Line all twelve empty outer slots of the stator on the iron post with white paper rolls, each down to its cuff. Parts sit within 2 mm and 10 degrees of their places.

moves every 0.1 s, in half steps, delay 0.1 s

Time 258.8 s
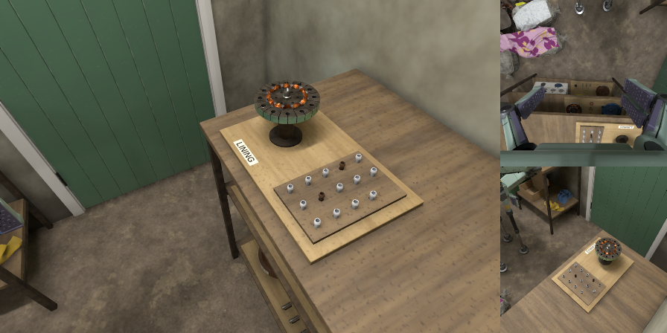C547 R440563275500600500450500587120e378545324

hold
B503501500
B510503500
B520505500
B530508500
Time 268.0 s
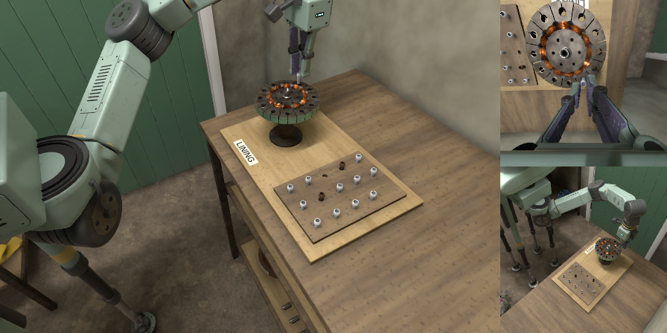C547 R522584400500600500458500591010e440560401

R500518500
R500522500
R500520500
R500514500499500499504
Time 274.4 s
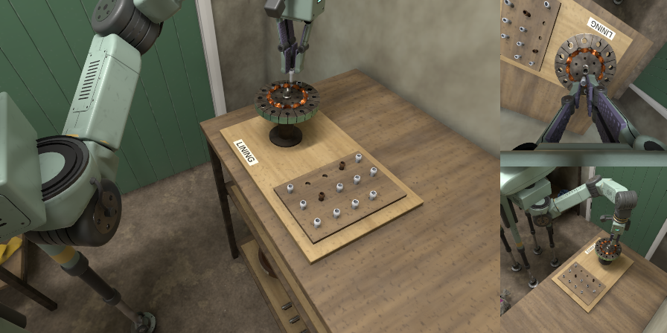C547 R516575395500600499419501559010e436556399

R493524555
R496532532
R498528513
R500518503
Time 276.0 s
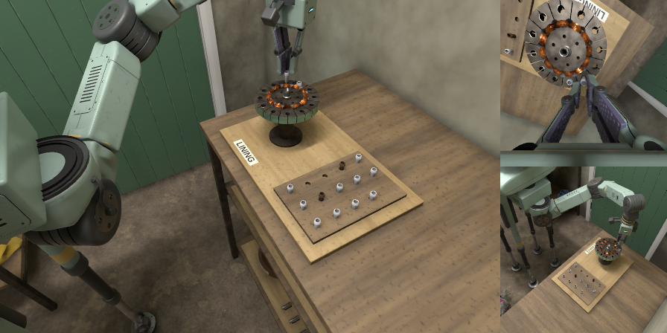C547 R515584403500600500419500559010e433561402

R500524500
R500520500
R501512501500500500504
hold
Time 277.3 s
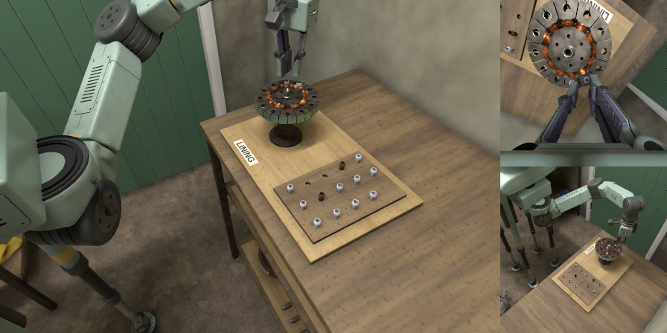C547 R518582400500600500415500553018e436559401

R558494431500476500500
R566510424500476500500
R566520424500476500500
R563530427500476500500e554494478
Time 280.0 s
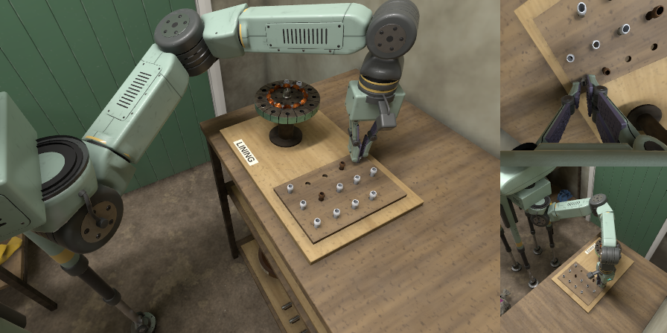C547 R549611364500600500400500500010e465564392

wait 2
R500490500
R500476500
R497456503
R490442510
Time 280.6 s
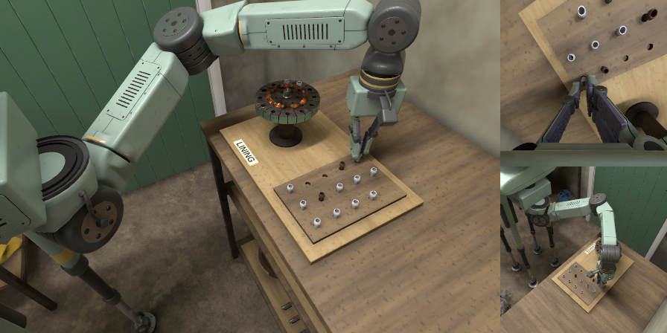C547 R549606364500600500400500500010e465562392

R476428521
R463424534
R452428545
R444438549
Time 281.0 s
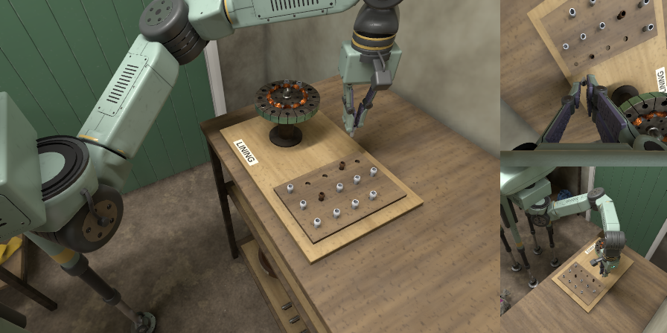C547 R542591371500600500400500500010e458555392

R439446555
R436452558
R433458560
R432464562
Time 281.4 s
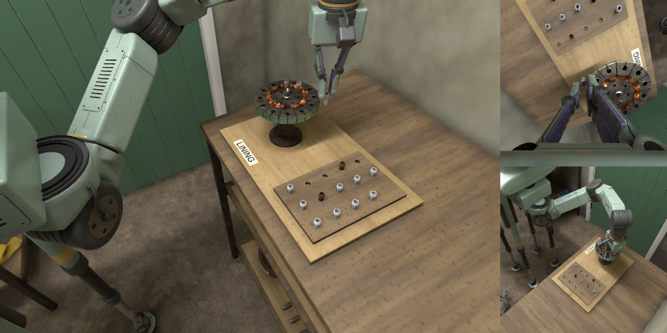C547 R528580383501600500400501500010e444552395

R432474562e435492511
R429482565
R433492560
R443504553
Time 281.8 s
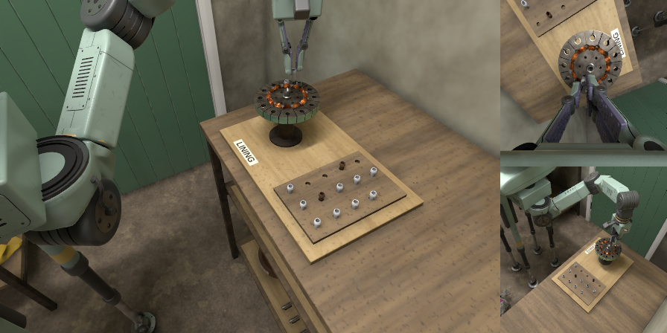C547 R513576396501600500400501500010e431552398

R457518539
R473526524
R490526510
R497520503
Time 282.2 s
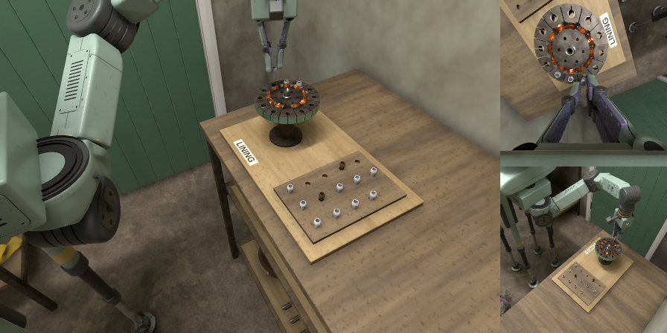C547 R507581402500600500400500500010e424555400

R500512500
R500506500
hold
hold
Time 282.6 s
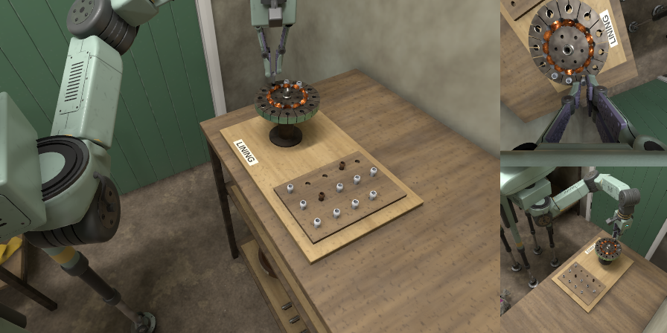C547 R507582402500600500400500500010e423556401

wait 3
R500508500
R500518500
R501524501
R500526500
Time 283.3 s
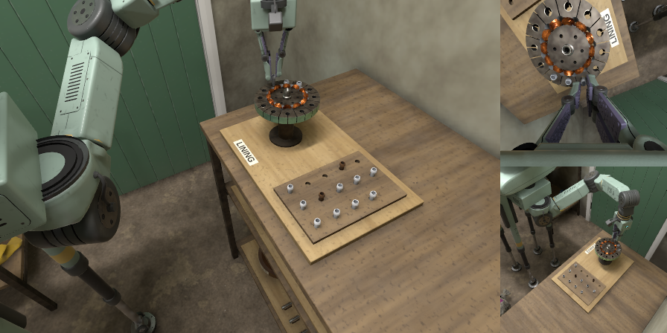C547 R507585402500600500400500500010e423558402

R500520500
R500514500500500500504
hold
hold
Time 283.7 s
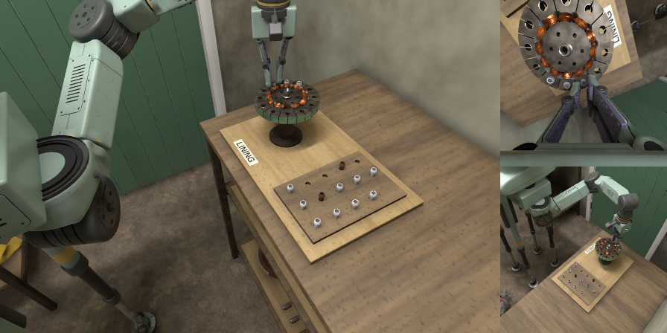C547 R507589402500600500400500500014e422559402

hold
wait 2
R500490500
R501478496500498500504
R502466479500494500500
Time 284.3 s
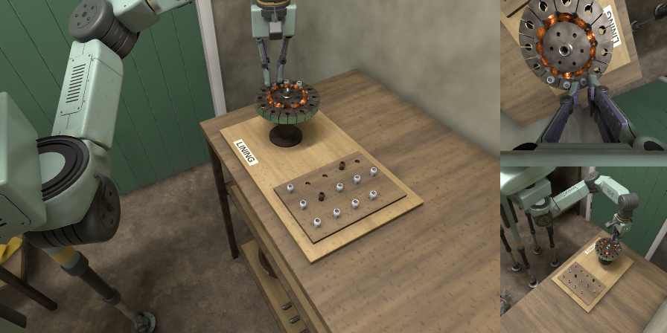C547 R507586402500600500400500499014e423558402

R503464455500488500500
R505476425500484500500
R508494402500482500500e506468483
R508510394500484500500e509476486
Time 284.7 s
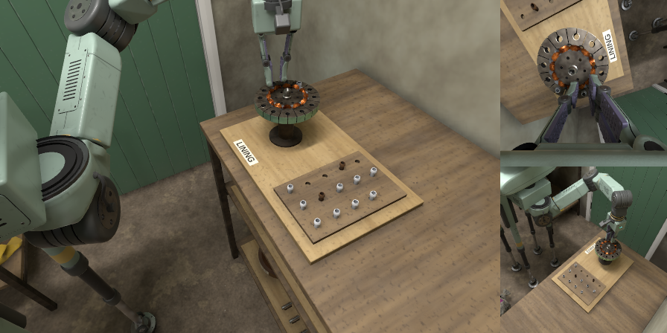C547 R508582387500600500401500489018e424552399

R506520393500484500500e525502500
R506530395499484501500e531510503
R509536398497484500500e538514505
R508544400499482499500e545520506
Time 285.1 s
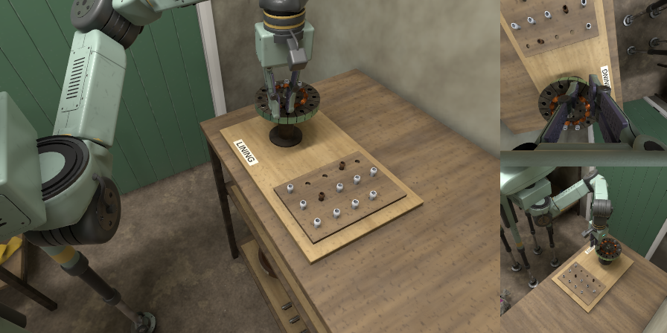C547 R510587364500600501403500477018e430552398

R508552408499482499500e544518505
R506562421497484500500e547532507
R505564436499484501500e541532507
R502558462499484501500
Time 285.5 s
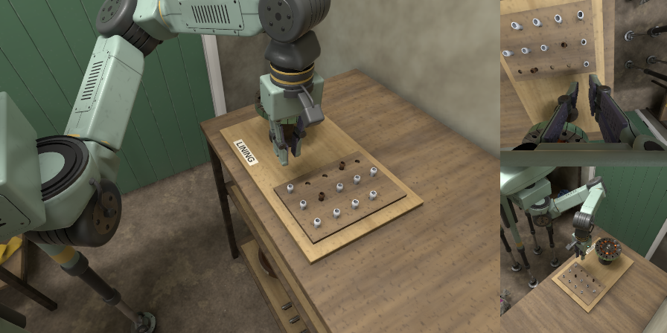C547 R511600347500600500406500465018e440558399

R502550479499484499500
R501536493499490499500
R500522500
R500512500
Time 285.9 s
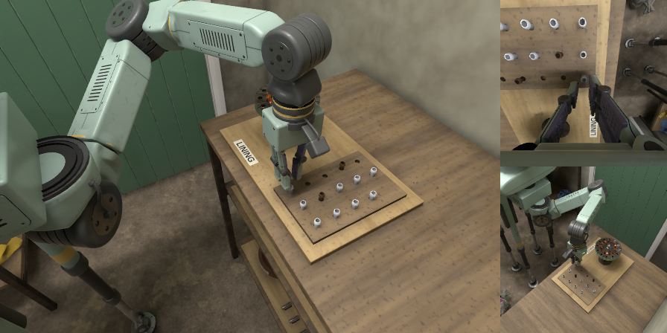C547 R511608345500600500409500458018e441559400

R500506500
hold
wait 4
R500510500
R500518500500500500490
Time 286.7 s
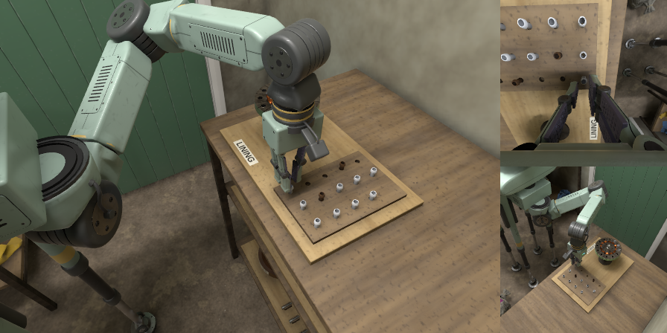C547 R511609345500600500409500458018e441560400

R500516500
hold
hold
hold
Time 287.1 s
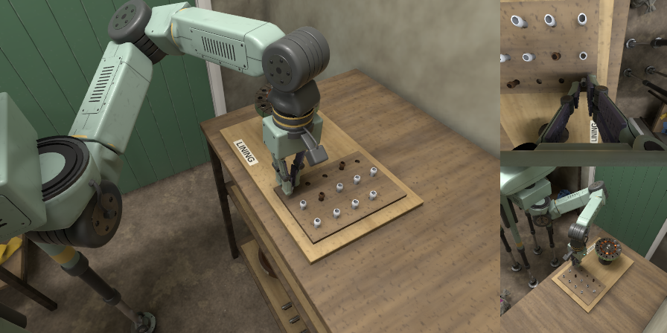C547 R511611345500600500409500458011e441561401

R500502500500500500497
R500502500500500500497
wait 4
R500490500
R499474501
R497454508
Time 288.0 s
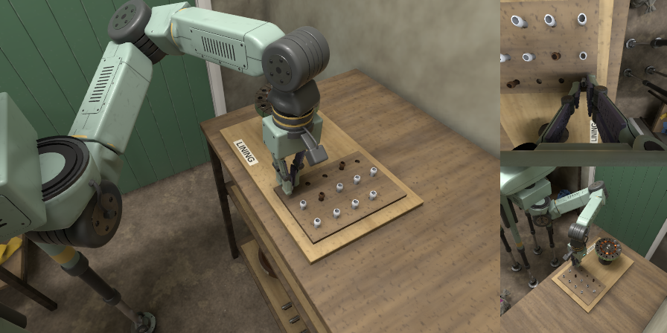C547 R511610345500600500409500458010e441560400

R496438518
R493426538
R488420562
R485426576
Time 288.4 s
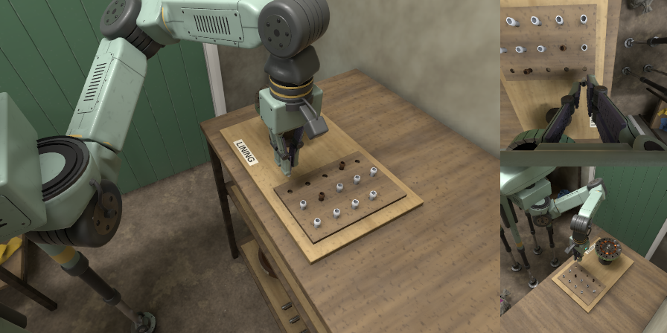C547 R510596351500600500409500458010e436557400

R482432585
R481440589
R482448593
R482456599
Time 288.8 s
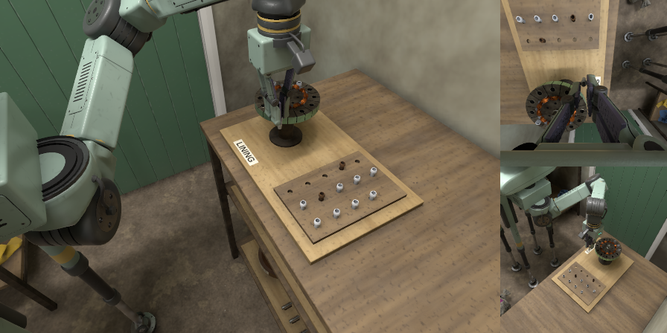C547 R506581369500600499409500458010e428556401

R481466600
R481482597e470498501
R482500588e469496500
R487520561e476506504
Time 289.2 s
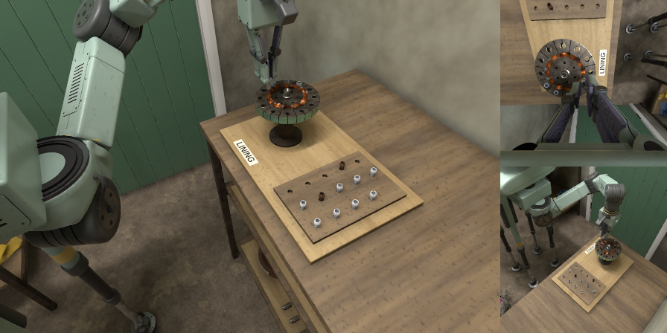C547 R502575390500600499409500458010e422557401

R494534534
R498532516
R500520503
R500510500
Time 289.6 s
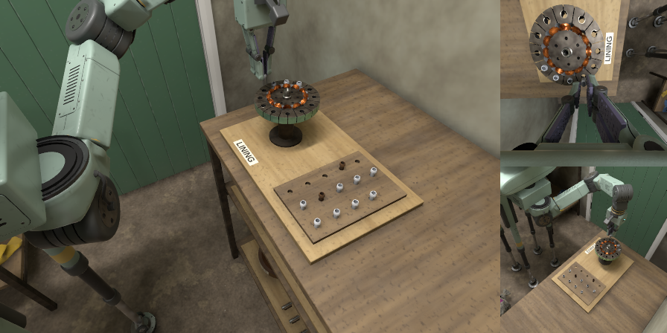C547 R501581397500600500409500458010e420560403

R500506500
R500504500
hold
hold
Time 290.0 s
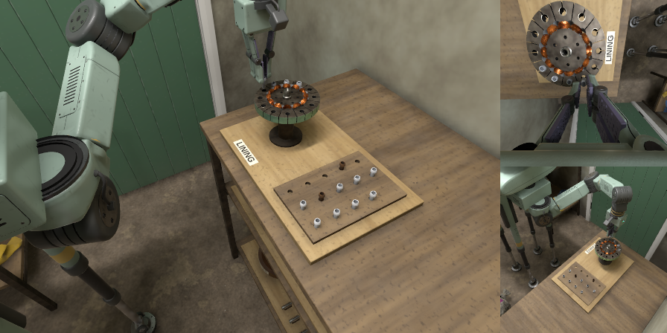C547 R501582397500600500409500458010e419560403

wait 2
R500508500
R501518499
R501526501e493504501
R500526500e487498498
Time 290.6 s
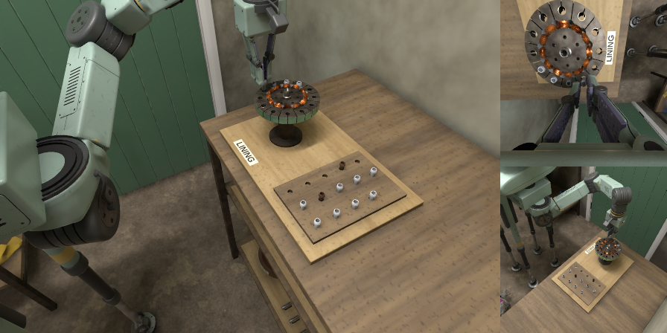C547 R501585396500600500409500458010e419561403

R500518500e487490496
R500512500500500500504e489488494
Re493492496
hold
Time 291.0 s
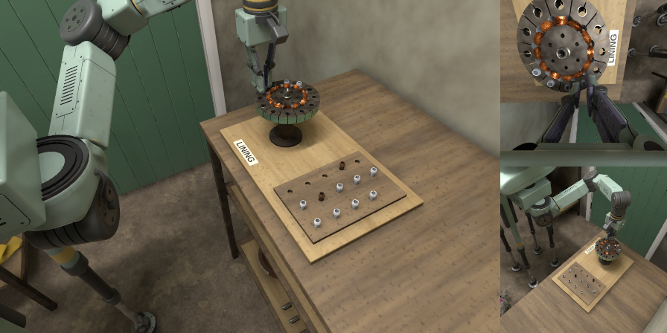C547 R501589397500600500409500458013e417560402

hold
hold
hold
R500490500
R501478499500498500504
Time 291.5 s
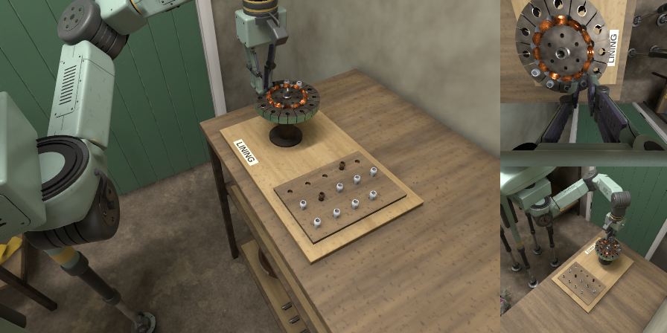C547 R501588397500600500409500458014e417559402

R509464486500492500500
R519460470500488500500
R534470447500484500500
R547488425500482500500
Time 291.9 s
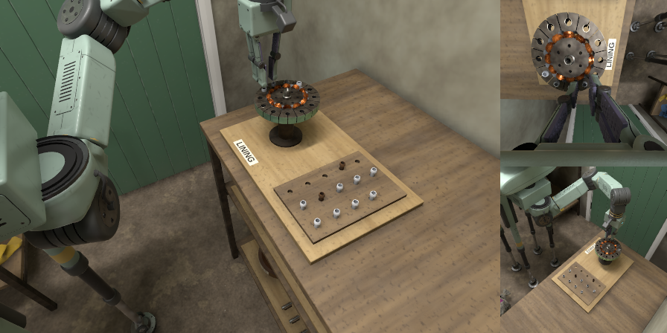C547 R505581390500600500413500451018e422554400

R553504414500484500500
R554516416500484500500e559492489
R551524418500482500500e566508496
R551530418499482499500
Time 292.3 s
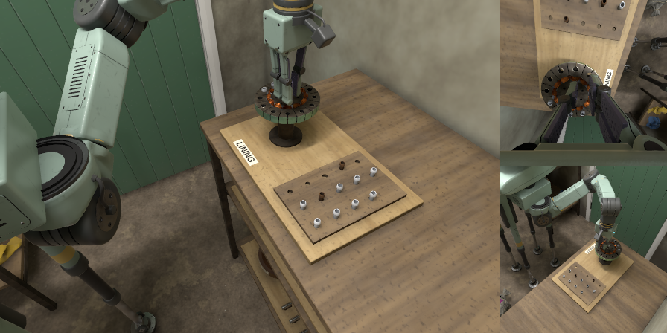C547 R516583372499600500420500440018e435551397

R549534421499484499500e564514493
R549538424500484500500e572524493
R550548423500484500500
R544550428499484499500
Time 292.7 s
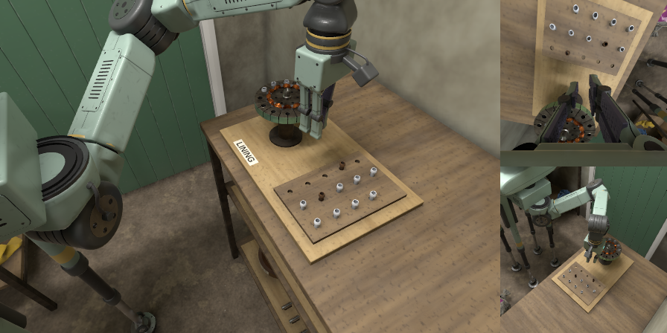C547 R527592356499600500428500431018e449554395

R539554437499482499500e557530492
R531556449499482499500e554540498
R521554468499484499500e534530500
R511544480500484497500e514514500
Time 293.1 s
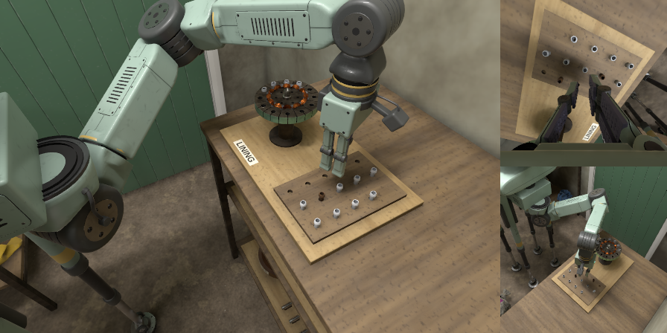C547 R534603345499600500438500422018e460560393

R504530493
R501520499
R500510500500500500500
R500506500
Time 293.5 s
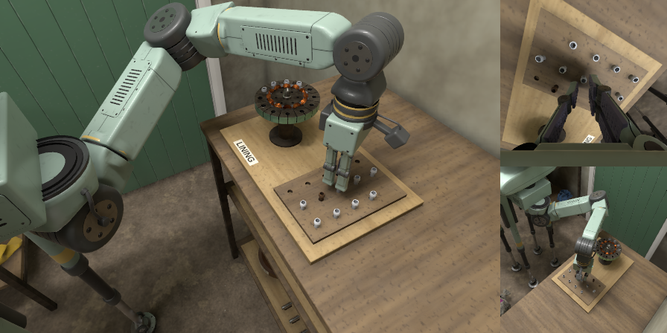C547 R534608344500600500441500419018e460561394

hold
hold
hold
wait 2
R500512500
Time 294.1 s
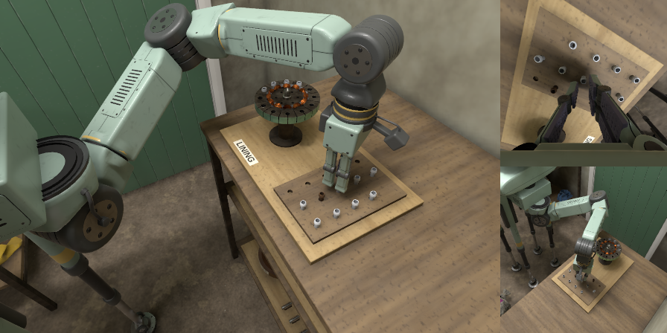C547 R534609344500600500441500419018e460561394

R500520500500500500490
R500516500
hold
hold
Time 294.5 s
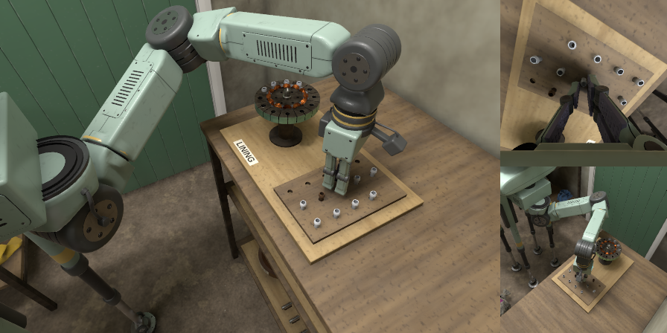C547 R534611344500600500441500419011e461563394

hold
hold
R500500500500500500497
hold
hold
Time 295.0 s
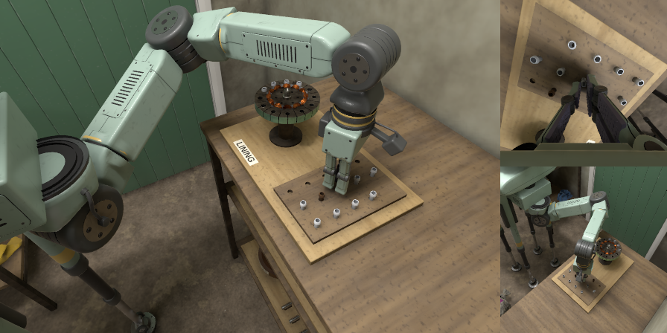C547 R534611344500600500441500419010e461563394

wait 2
R500490500
R499476501
R496458507
R490444515
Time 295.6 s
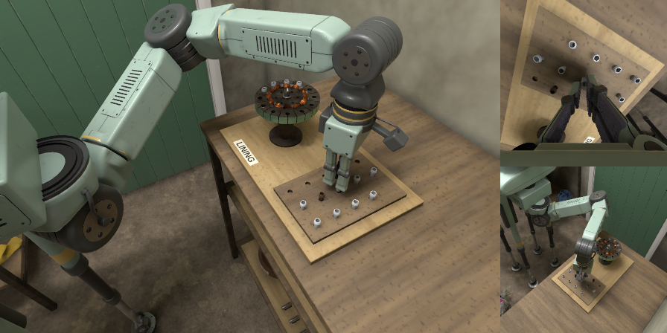C547 R534606344500600500441500419010e460561394

R476434530
R464430544
R456434555
R453440560
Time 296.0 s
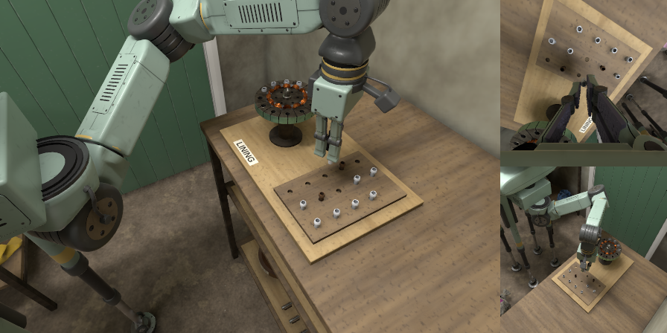C547 R527592353501600500441500419010e451556395

R449448565
R446454567
R444460569
R444464572
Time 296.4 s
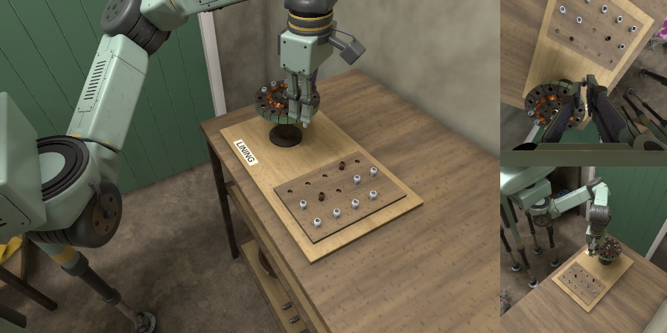C547 R516582367501600500441500419010e438555399

R443470573
R442478572
R444488569
R450498563e448510507
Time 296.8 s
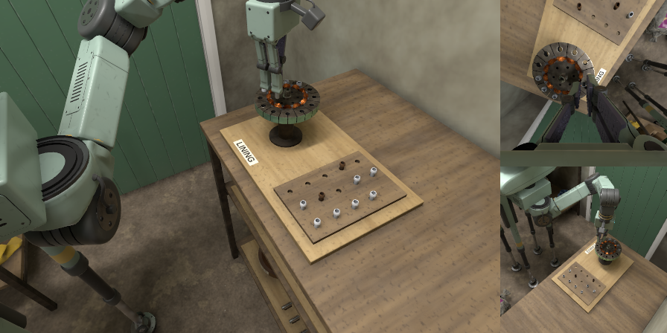C547 R503577382501600500441500419010e425557401

R466514545e452498500
R479524527e460490494
R490524513e476492496
R497518503
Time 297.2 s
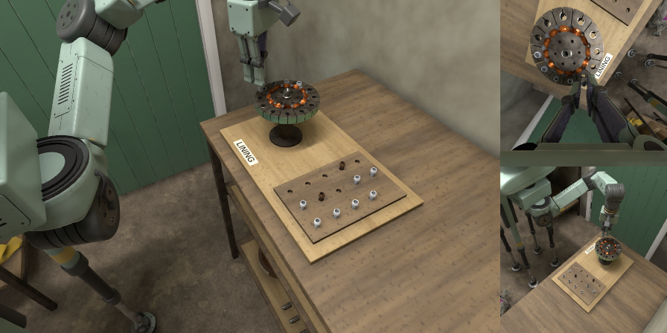C547 R498580389500600500441500419010e416557401

R500512500
R500508500
hold
hold
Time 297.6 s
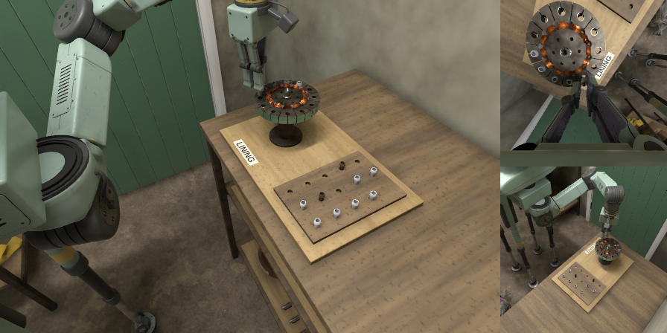C547 R498582389500600500441500419010e416557401

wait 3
R501508499
R501518499
R501524501
R501526501
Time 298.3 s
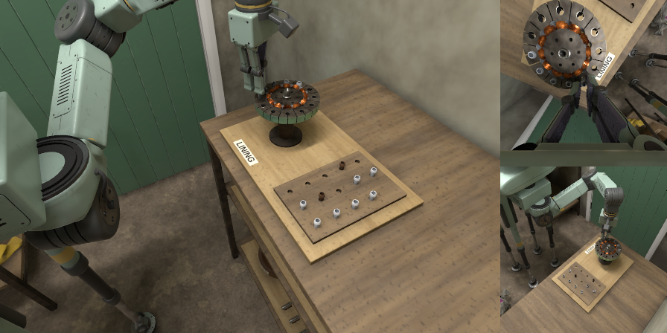C547 R498585389500600500441500419010e415559402

R500520500
R500514500500500500504
hold
hold
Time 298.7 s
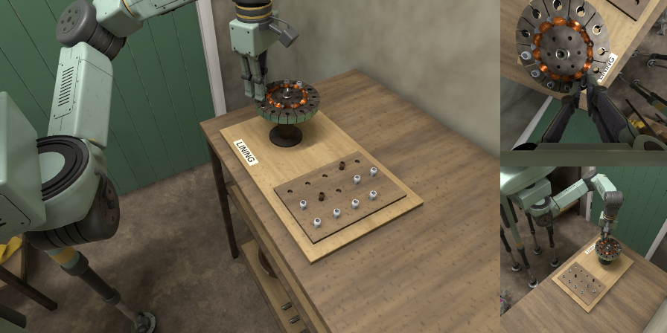C547 R498589389500600500441500419014e415561403

hold
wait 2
R500490500
R503478497500498500504
R517468483500490500500
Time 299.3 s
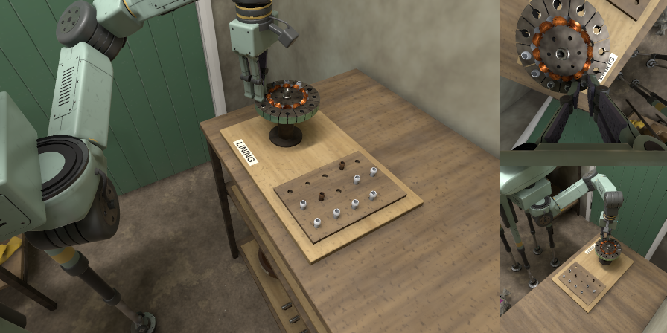C547 R498587389500600500441500419014e415559402

R534468466500482500500
R557480447500476500500
R574498433500476500500
R581514426500476500500
